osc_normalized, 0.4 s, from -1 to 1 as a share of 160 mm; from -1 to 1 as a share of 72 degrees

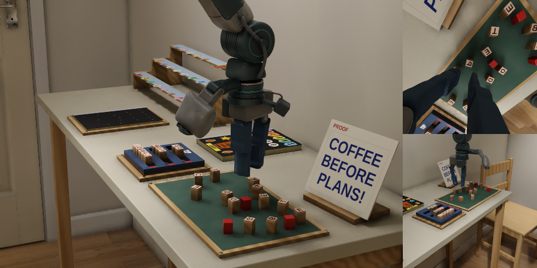R 652 -107 58, 0 1 -100, -100 -10 0, 21. Camera -233 -922 502, 66 69 -30, 73 -69 0

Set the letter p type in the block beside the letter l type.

[0.008, -0.178, -0.072, -0.002, 0.002, 0.028, 0.54]
